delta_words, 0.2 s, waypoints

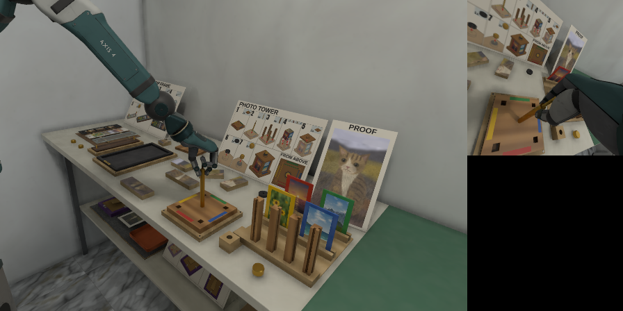R -71 382 770, -1 100 7, 97 0 24, 1, tips 14 34 124, 16 57 125, 7 44 71. Base. Camera 535, 2 39 92, 100 -5 0

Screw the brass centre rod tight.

R right 0 tipaway 0 open 4t502496500i499505500m500500500 B500500500
